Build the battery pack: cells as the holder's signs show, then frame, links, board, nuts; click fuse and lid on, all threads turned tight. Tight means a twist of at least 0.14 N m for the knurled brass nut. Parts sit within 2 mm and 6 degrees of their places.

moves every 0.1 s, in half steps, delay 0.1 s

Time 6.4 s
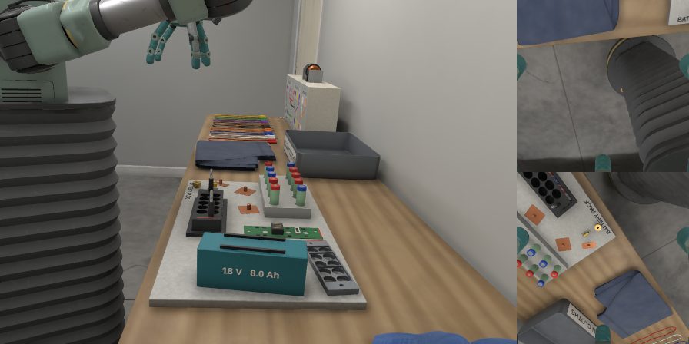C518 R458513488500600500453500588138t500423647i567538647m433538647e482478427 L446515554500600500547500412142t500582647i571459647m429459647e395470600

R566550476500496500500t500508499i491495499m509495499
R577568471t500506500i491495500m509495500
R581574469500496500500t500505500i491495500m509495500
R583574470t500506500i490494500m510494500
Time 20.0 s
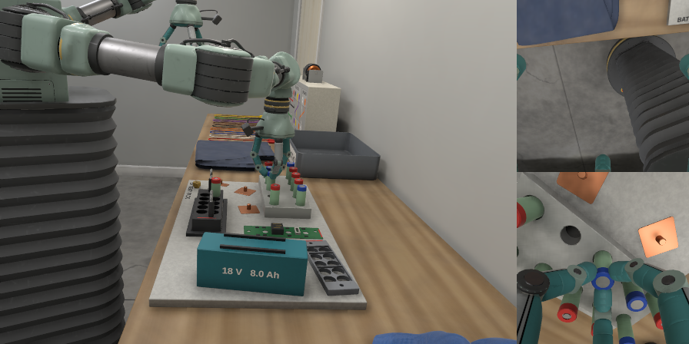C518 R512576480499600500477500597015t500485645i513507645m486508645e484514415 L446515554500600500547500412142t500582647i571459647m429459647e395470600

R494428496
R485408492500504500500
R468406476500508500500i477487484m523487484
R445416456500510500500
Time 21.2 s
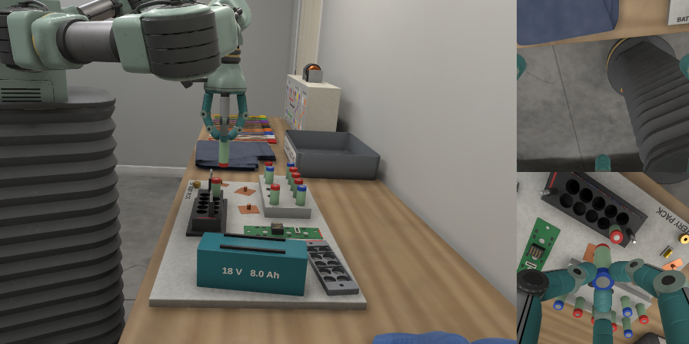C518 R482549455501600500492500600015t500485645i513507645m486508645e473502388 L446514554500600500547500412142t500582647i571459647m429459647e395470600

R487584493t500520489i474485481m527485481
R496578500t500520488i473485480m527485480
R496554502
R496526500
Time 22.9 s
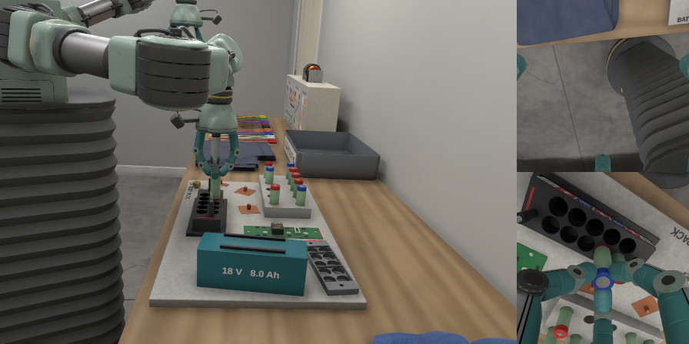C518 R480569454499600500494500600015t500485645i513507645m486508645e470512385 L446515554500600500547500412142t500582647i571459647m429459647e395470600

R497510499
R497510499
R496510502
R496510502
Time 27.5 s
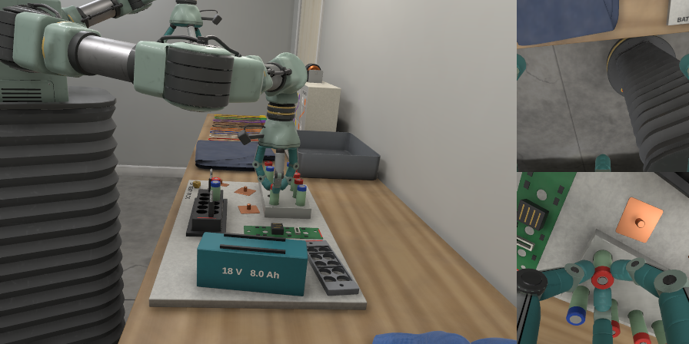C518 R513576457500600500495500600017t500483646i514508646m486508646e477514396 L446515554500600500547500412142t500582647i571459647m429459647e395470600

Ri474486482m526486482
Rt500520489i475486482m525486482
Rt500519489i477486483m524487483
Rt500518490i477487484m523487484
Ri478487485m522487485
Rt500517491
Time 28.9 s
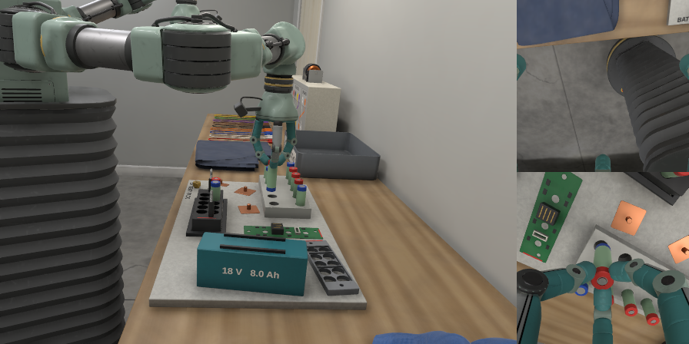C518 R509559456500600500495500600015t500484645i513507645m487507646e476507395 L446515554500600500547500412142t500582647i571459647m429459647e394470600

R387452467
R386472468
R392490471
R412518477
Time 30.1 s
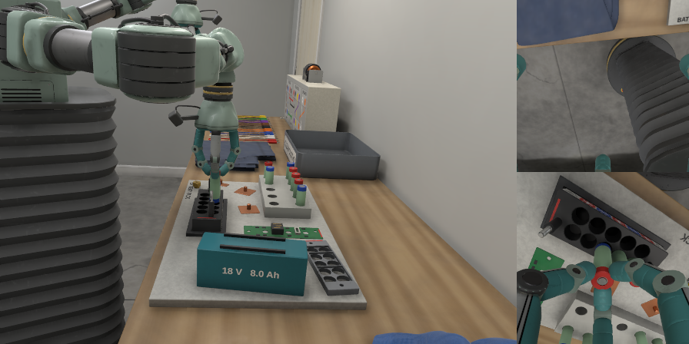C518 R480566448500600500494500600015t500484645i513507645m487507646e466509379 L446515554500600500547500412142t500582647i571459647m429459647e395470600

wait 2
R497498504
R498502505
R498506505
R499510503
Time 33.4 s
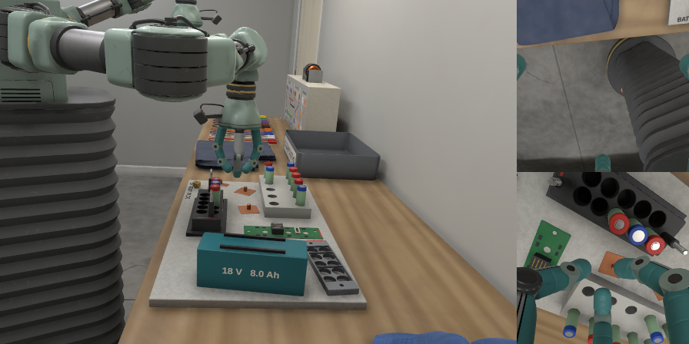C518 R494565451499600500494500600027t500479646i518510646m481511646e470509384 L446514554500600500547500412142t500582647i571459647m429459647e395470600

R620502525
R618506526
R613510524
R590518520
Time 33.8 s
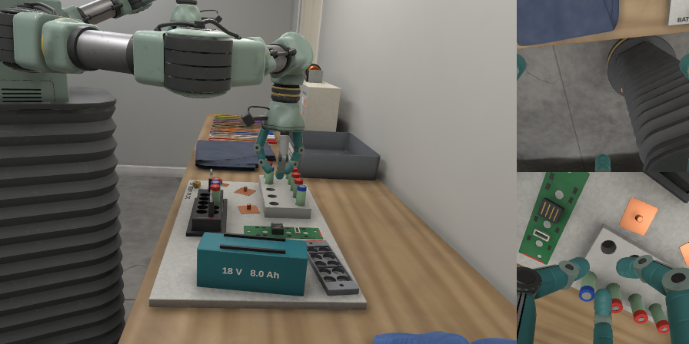C518 R517566456499600500494500600030t500477647i520512646m481511646e477509396 L446515554500600500547500412142t500582647i571459647m429459647e395470600

R563524514
R530520507
hold
hold
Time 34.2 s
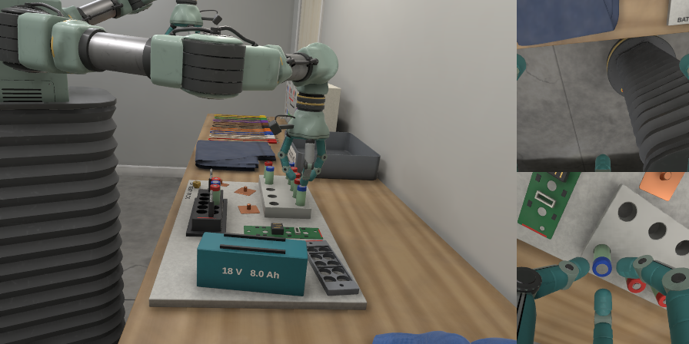C518 R528570458499600500494500600030t500477647i520512646m481511646e481510405 L446515554500600500547500412142t500582647i571459647m429459647e394470600

R496496500501502497500
hold
hold
R498506501
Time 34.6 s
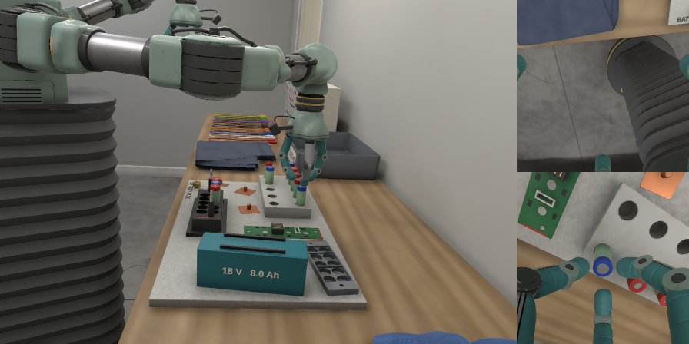C518 R528570458500600500495500600030t500477647i520512646m481511646e481510405 L446514554500600500547500412142t500582647i571459647m429459647e394470600

R498516501
R498522501
R496522502
R496514502e502504508
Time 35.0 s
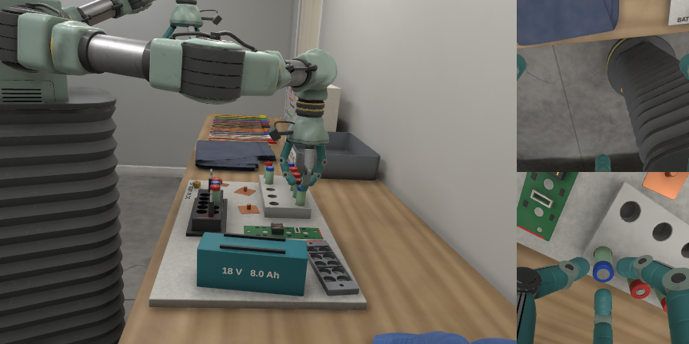C518 R528573458500600500495500600030t500477647i520512646m481511646e481512405 L446515554500600500547500412142t500582647i571459647m429459647e394470600

R496508500
R496502500
hold
hold
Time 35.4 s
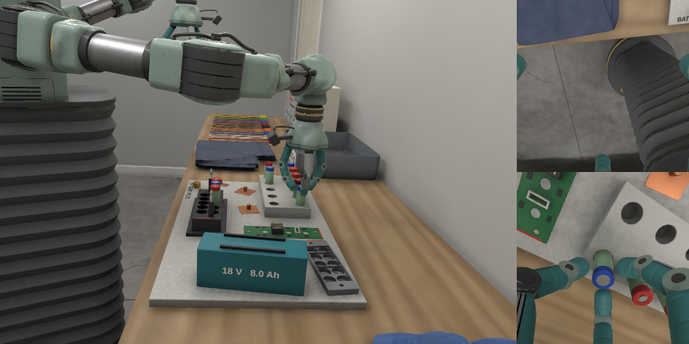C518 R528576458500600500495500600030t500477647i520512646m481511646e481512405 L446515554500600500547500412142t500582647i571459647m429459647e395469600

Rt500504500i497498500m503498500
Rt500505500
Rt500505500i497498500m503498500
Rt500504500i497498500m504498500
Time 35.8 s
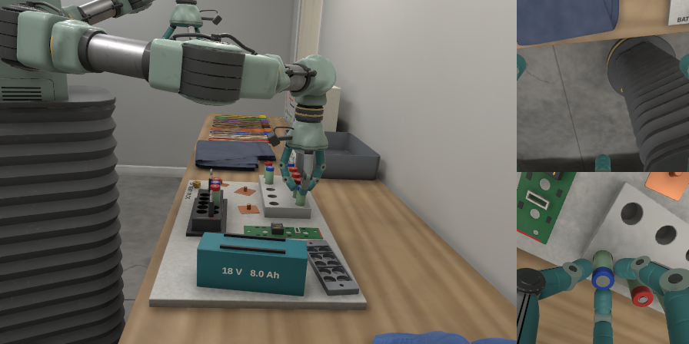C518 R528576458500600500495500600024t500481647i518510646m483510646e481513405 L446515554500600500547500412142t500582647i571459647m429459647e395469600

Ri497498500
Rt500507497i491495496m509495496
Rt500514493i483490490m517490490
Rt500514492m517490489
Rt500512494i486492492m514491492
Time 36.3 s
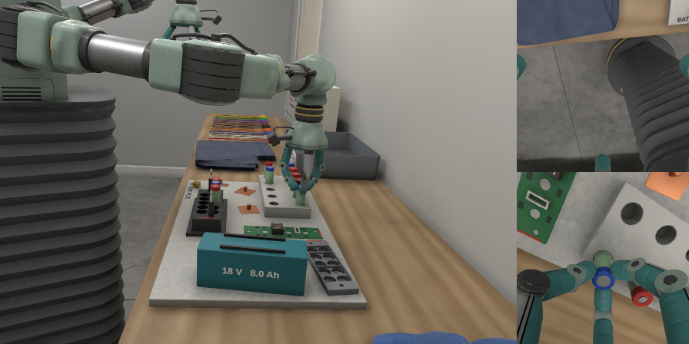C518 R528576458500600500495500600016t500484646i514508646m486508646e481513405 L446515554500600500547500412142t500582647i571459647m429459647e395469600

Rt500511495i487493493
hold
hold
R498472501i488493493m513492493
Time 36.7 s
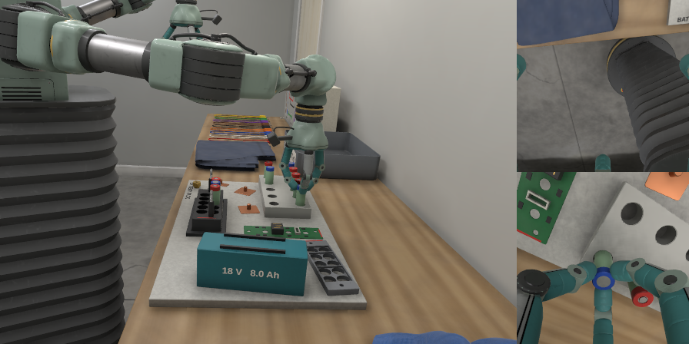C518 R528576458500600500495500600016t500485646i514508645m486508646e481513405 L446515554500600500547500412142t500582647i571459647m429459647e395469600

R496446500m512492493
R491420500t500510495
R479412495
R455416486t500512494i487492492m514491491
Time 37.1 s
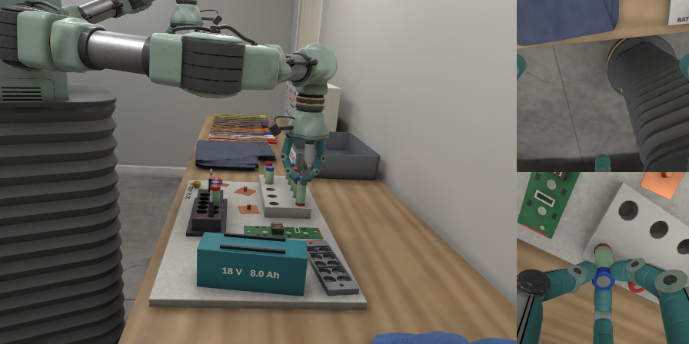C518 R528568458500600500494500600016t500485646i514508645m486508646e481509405 L446515554500600500547500412142t500582647i571459647m429459647e395469600

R429428475t500514493i485491491m516490490
R406448468t500515492i483490489m518489488
R393460464t500516492i482490489
R387470462
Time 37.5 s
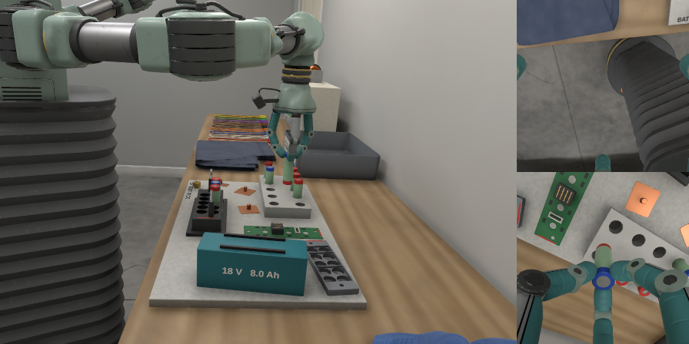C518 R517555454501600500495500600016t500485646i514508645m486508645e477503396 L446515554500600500547500412142t500582647i571459647m429459647e395469600

R386472463t500516491i482489489m518488488
R386476463
R388482464
R402500468
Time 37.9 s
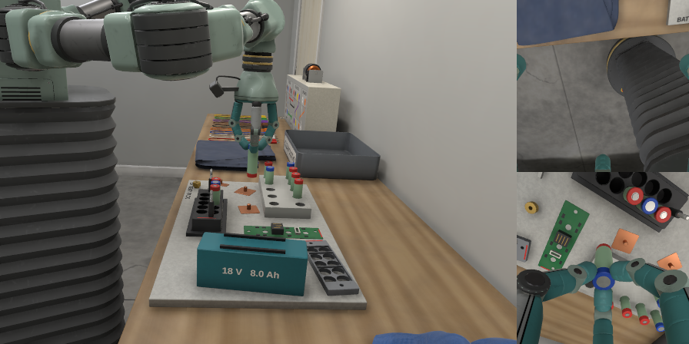C518 R497551447501600500495500600015t500485646i514508645m486508645e469502383 L446515554500600500547500412142t500582647i571459647m429459647e395469600

R418520474
R445548485i481489488m519488487
R471568492
R490572498
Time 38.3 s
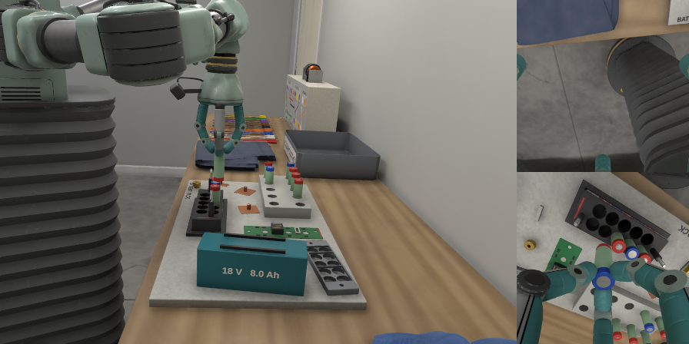C518 R482554442501600500495500600015t500485646i514508645m486508645e463504375 L446514554500600500547500412142t500582647i571459647m429459647e395469600

R496560500
R496534502
Rt500514493i484490491m516489490
Rt500511494i488492493m513491492
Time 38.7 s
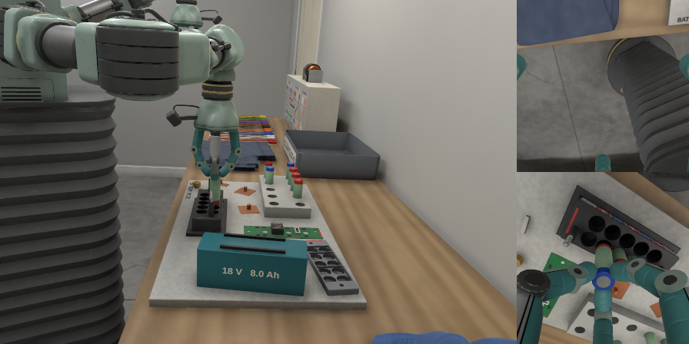C518 R481566442500600500495500600015t500485646i514508645m487508645e462508374 L446515554500600500547500412142t500582647i571459647m429459647e395469600

R497496499
hold
R498498501t500512494i486492492
hold
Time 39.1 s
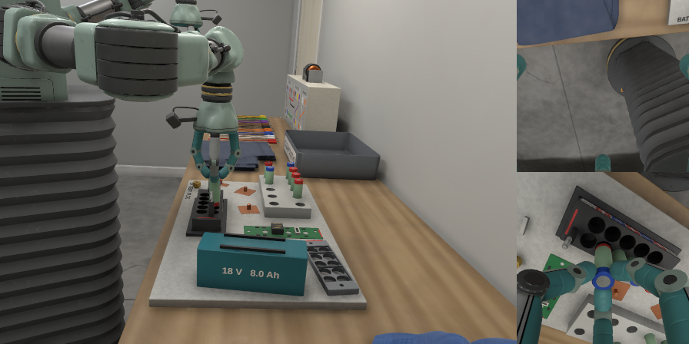C518 R481566442500600500495500600016t500484646i514508645m486508645e462508374 L446515554500600500547500412142t500582647i571459647m429459647e395469600

R496502502t500513494m514490492
R498504501
R498508501
R498510501
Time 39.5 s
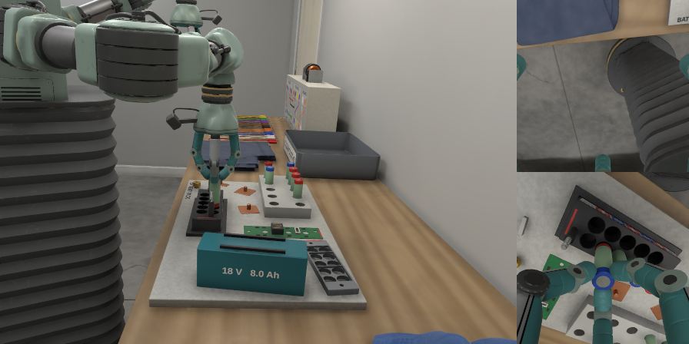C518 R481567442500600500494500600016t500485646i514508645m486508645e462509374 L446515554500600500547500412142t500582647i571459647m429459647e395469600

R496510502
R496510502
R496510502t500512494i488492493m513491492
R497510499
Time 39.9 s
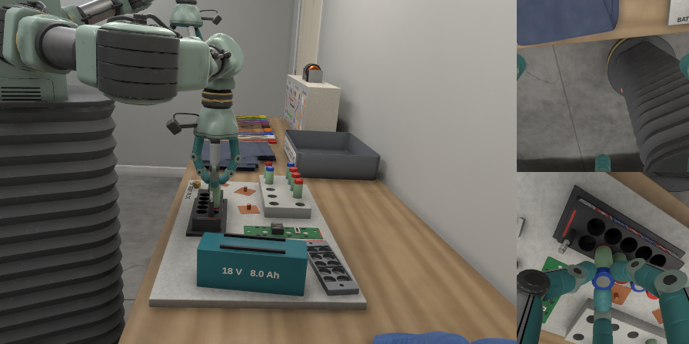C518 R481569442500600500495500600016t500485646i514508645m486508646e462509374 L446515554500600500547500412142t500582647i571459647m429459647e395469600

R497510499
R497510499t500513494i486491492m515490491
R496510502t500515492i484490490m517489489
R496508502t500509496i491494495m510494495
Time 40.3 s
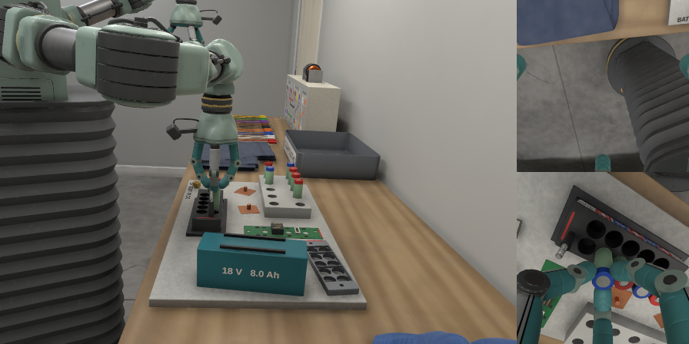C518 R481572442500600500495500600016t500485646i514508645m486508645e462510374 L446515554500600500547500412142t500582647i571459647m429459647e395469600

Rt500501500i499499500m501499500
R498500501t500499500i501501500m499501500
Rt500497500i502501500m498501500
Rm498501499
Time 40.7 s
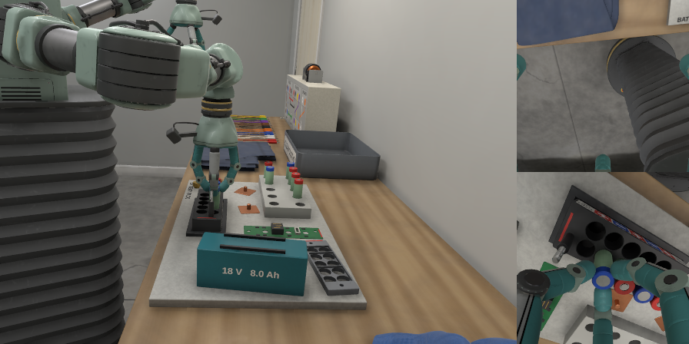C518 R481573442500600500495500600019t500483647i515509646m485509646e462511374 L446515554500600500547500412142t500582647i571459647m429459647e395469600

Ri501501500
Rt500499500
Rt500498500m499501501
Ri501501500m499501501
Ri502501501m499501501
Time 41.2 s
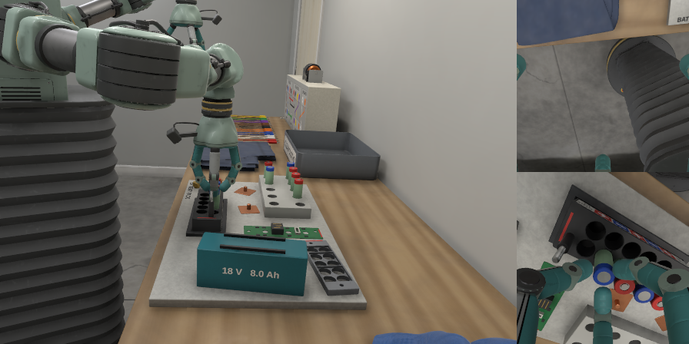C518 R481573442500600500495500600024t500480646i517510646m483510646e462511374 L446515554500600500547500412142t500582647i571459647m429459647e395469600

Rt500499500
Rm499500500
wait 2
R502476504t500498500i502501500m498501500
R511458508
R533448522e527478527
R556456537
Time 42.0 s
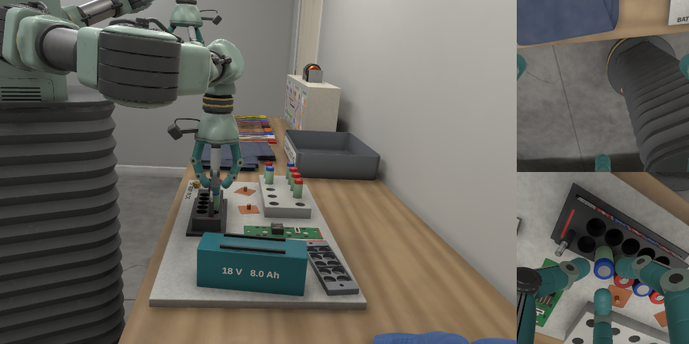C518 R482570442500600500495500600029t500477646i519511647m481511646e462510375 L446515554500600500547500412142t500582647i571459647m429459647e395469600

R578472549
R588486557
R594498558
R595502560
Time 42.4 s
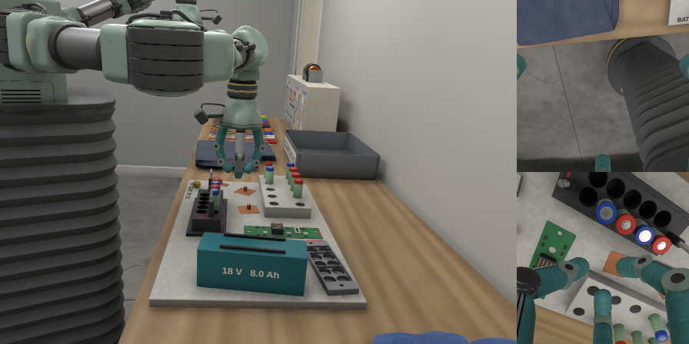C518 R495565450500600500495500600030t500477646i520512647m480511646e470507384 L446514554500600500547500412142t500582647i571459647m429459647e394470600

R595502560
R594502558
R593506557
R587510553
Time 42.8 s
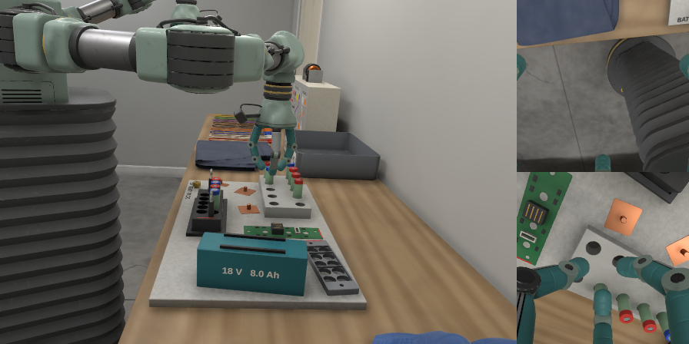C518 R513565461499600500495500600030t500477646i520512647m480511646e479507399 L446515554500600500547500412142t500582647i571459647m429459647e394470600

R566518543
R544522530
R520518513
hold
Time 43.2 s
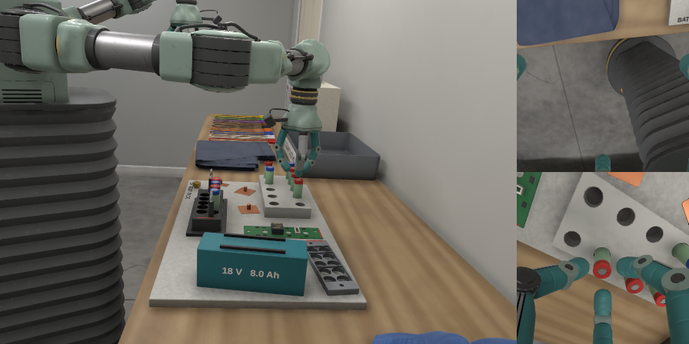C518 R526569469499600500494500600030t500477646i520512647m480511646e483509413 L446515554500600500547500412142t500582647i571459647m429459647e394470600

R498498501
hold
hold
R496506502
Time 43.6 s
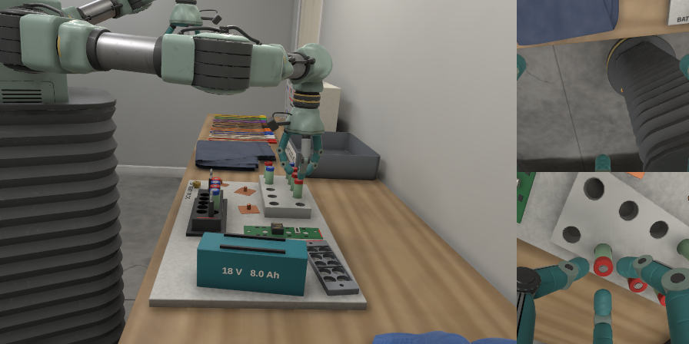C518 R527570470500600500495500600030t500477646i520512647m480511646e484509414 L446514554500600500547500412142t500582647i571459647m429459647e394470600

R496516502
R496522500
R497520499
R497514499
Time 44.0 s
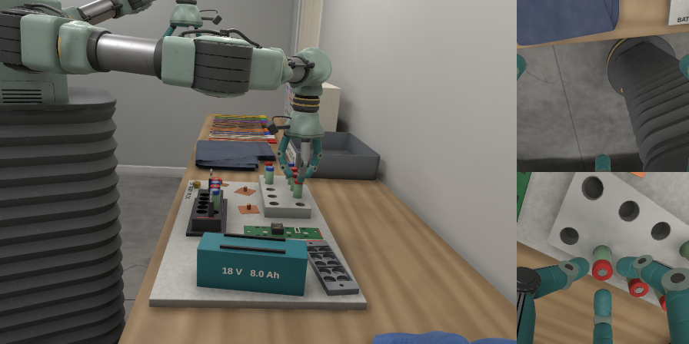C518 R527573470500600500495500600030t500477646i520512647m480511646e484511414 L446515554500600500547500412142t500582647i571459647m429459647e394470600

R498510501
hold
hold
hold
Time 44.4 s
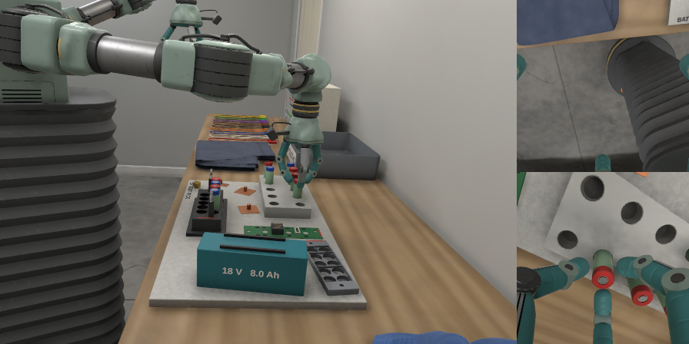C518 R528576470500600500495500600030t500477646i520512647m480511646e484512414 L446515554500600500547500412142t500582647i571459647m429459647e394470600

Rt500504500i496497500m504498500
hold
Rt500504500i495497500m504498500
Rt500504500i496498500m504498500
Rt500507497i490495495m510494495
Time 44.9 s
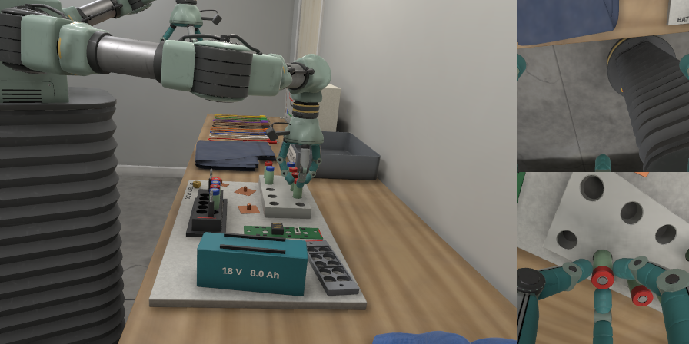C518 R528576470500600500495500600022t500481646i516509647m483510646e484513414 L446515554500600500547500412142t500582647i571459647m429459647e394470600

Rt500517491i478488486m521488487
Rt500519489i476486483m523486484
Rt500517491i478487485m522487486
Rt500518490i477486484m523487484
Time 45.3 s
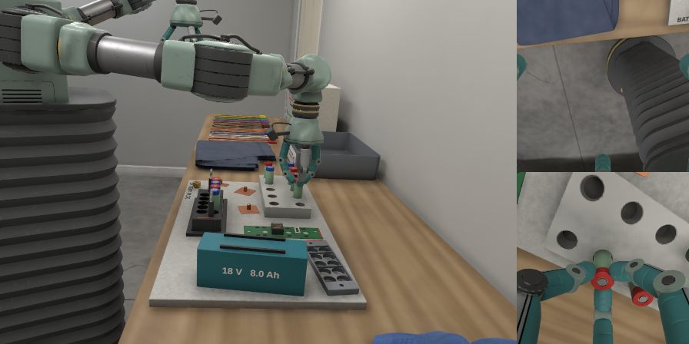C518 R528576470500600500495500600015t500484645i513508645m487508645e484513414 L446515554500600500547500412142t500582647i571459647m429459647e394470600

Rt500519490m523486484
Ri476486483m524486484
hold
Rt500520489i475486482m524485483
hold
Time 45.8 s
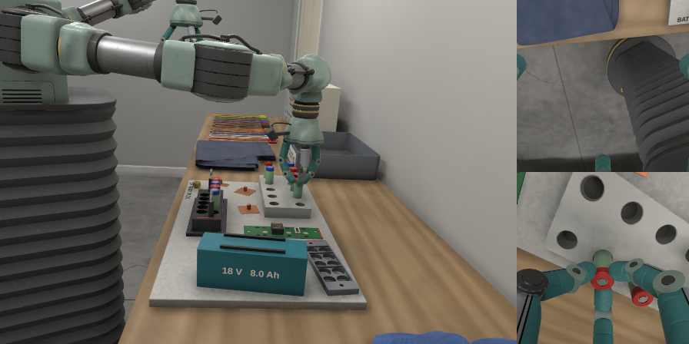C518 R528576470500600500495500600015t500484645i513507645m487508645e484513414 L446515554500600500547500412142t500582647i571459647m429459647e394470600

R496480500
R496454500
R492426497500496500500
R485408492500490500500
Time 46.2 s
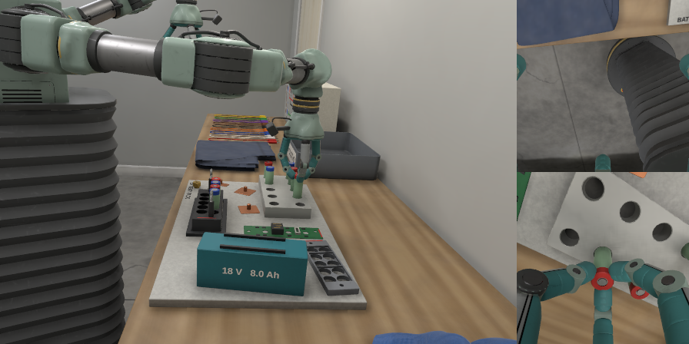C518 R527571470500600500494500600015t500484645i513507645m487508645e484511414 L446515554500600500547500412142t500582647i571459647m429459647e394470600

R463408476500486500500
R435420454500480500500
R411440437500478500500
R399456427500476500500
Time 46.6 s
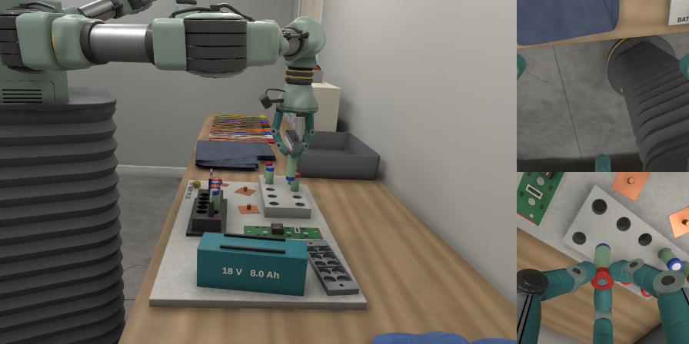C518 R520556464500600500485500599015t500484645i513507645m487508645e482502407 L446515554500600500547500412142t500582647i571459647m429459647e394470600

R393464424498476501500
R393468424498474501500
R392470426498474501500
R392474426499476503500
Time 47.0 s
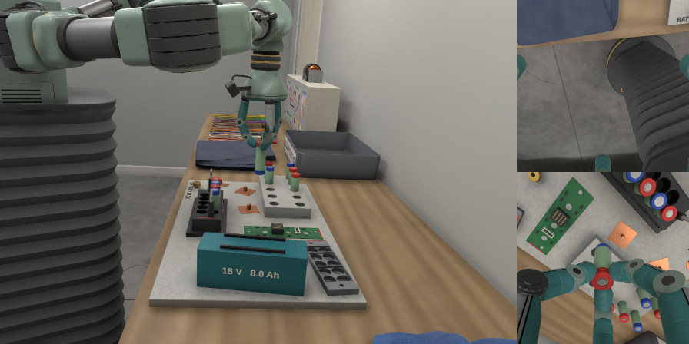C518 R501550450501600500469500595015t500484645i513507645m487508645e473500389 L446514554500600500547500412142t500582647i571459647m429459647e394470600

R398486430501478502500t500519489i476485483
R412506439501480502500
R435536454501482502500
R463568474498488501500
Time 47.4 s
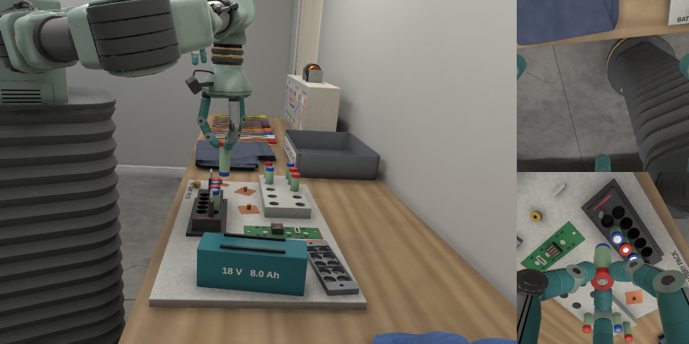C518 R484549438501600501457500590015t500484645i513507645m487508645e461501374 L446514554500600500547500412142t500582647i571459647m429459647e394470600

R484584490498492501500
R496580500
R496556502e501512502
R496528502e503504501
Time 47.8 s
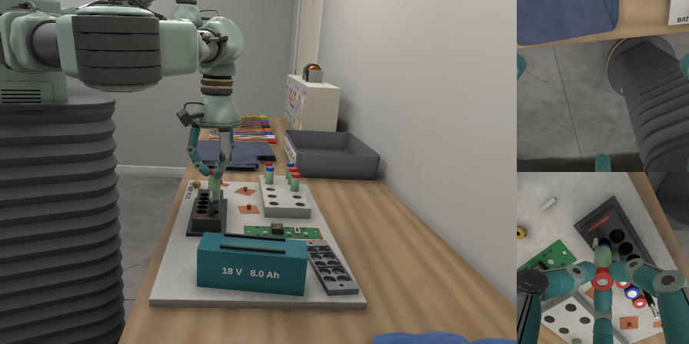C518 R481564436500600500452500588015t500484645i513507645m487508645e458505370 L446515554500600500547500412142t500582647i571459647m429459647e394470600

Re503498501
R496498500
hold
hold
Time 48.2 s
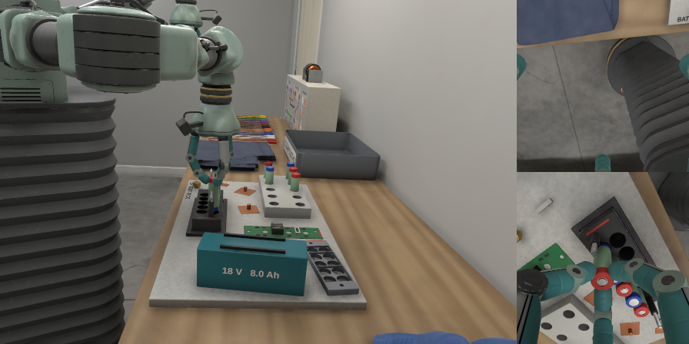C518 R481566436500600500452500588015t500484645i513507645m487508645e458506369 L446515554500600500547500412142t500582647i571459647m429459647e395470600

R499498503
hold
R498502505
R497506504
R496510502
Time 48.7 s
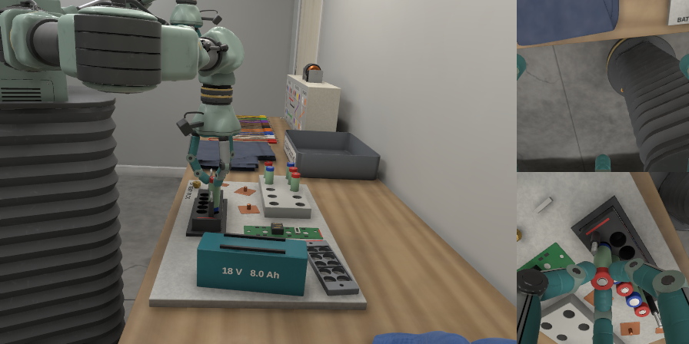C518 R481566436500600500452500588015t500484645i513507645m487508645e458506370 L446515554500600500547500412142t500582647i571459647m429459647e395470600

R497510499
R498510501
R498510501
R496510502
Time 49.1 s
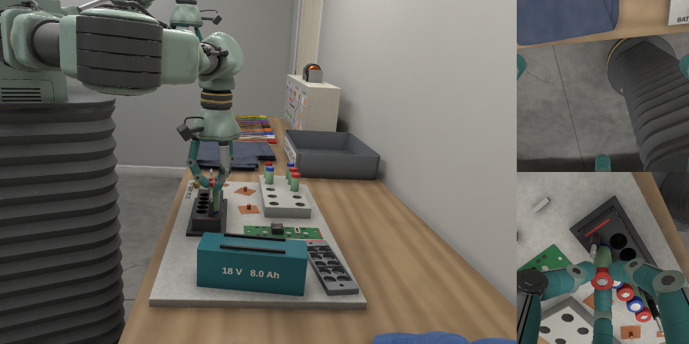C518 R481569436500600500452500588015t500484645i513507645m487508645e458506370 L446515554500600500547500412142t500582647i571459647m429459647e395470600

R496508500t500513493i483490490m516489490
R496504502t500503499i496498498m504497498
Rt500499500i501500500m499500500
Rt500498500i502501500m498501500
